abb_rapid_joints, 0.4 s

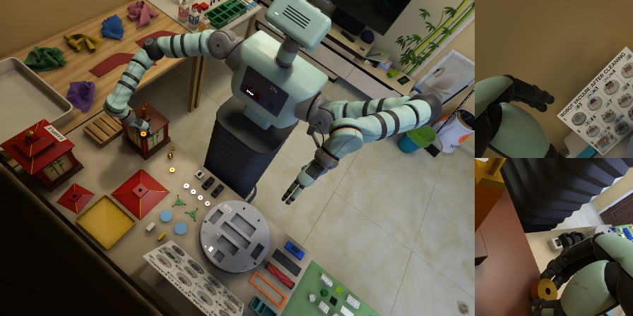R joints 28 62 -45 79 136 -98 -81, 351 -356 199, 0 0 -100, -48 88 0, 18, tips 13 23 104, 20 54 105, 6 54 105. L joints 11 137 10 122 134 -61 58, 366 292 640, 1 0 -100, -100 -1 -1, 81, tips 13 10 103, 18 -89 104, 3 -90 105. Torso joints 440. Base. Camera 816 234 1320, -51 -15 -85, -59 77 22
T_ROB_R: MoveAbsJ [27.6,62.1,-44.8,79.0,135.7,-98.0,-81.0], vmax, fine, tool0;
T_ROB_R: g_MoveTo 18.5;
T_ROB_R: Set_thumb [12.5,23.1,104.4];
T_ROB_R: Set_index [19.7,54.1,104.6];
T_ROB_R: Set_middle [5.6,54.2,105.1];
T_ROB_L: MoveAbsJ [11.2,137.4,10.4,121.7,134.2,-61.0,57.8], vmax, fine, tool0;
T_ROB_L: g_MoveTo 80.6;
T_ROB_L: Set_thumb [12.7,10.4,103.3];
T_ROB_L: Set_index [17.8,-89.0,104.3];
T_ROB_L: Set_middle [3.5,-89.5,105.2];
Set_torso [440.1];
Set_base [0.0,0.0,0.0];

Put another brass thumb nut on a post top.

T_ROB_R: MoveAbsJ [25.7,62.7,-43.6,80.0,134.5,-93.9,-79.2], vmax, fine, tool0;
T_ROB_R: g_MoveTo 3.4;
T_ROB_R: Set_thumb [12.4,31.8,102.3];
T_ROB_R: Set_index [19.1,51.0,103.7];
T_ROB_R: Set_middle [5.4,49.2,103.1];
Set_base [-0.1,0.0,0.0];
